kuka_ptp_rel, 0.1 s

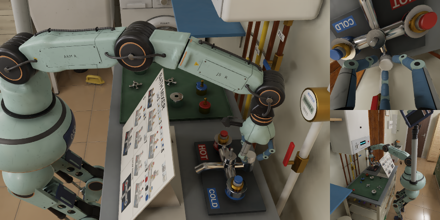R joints 17 63 38 2 72 -60, 644 -209 99, -1 0 -100, 74 67 -1, 39, tips 0 -27 147, 24 14 147, -24 14 147. Torso joints 269. Base. Camera 349 -807 827, 4 75 -66, 100 -6 0

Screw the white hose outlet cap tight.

PTP_REL {A1 -0.05, A2 0.35, A3 -0.54, A4 -0.05, A5 0.20, A6 -11.85}
GRIP(39.3)
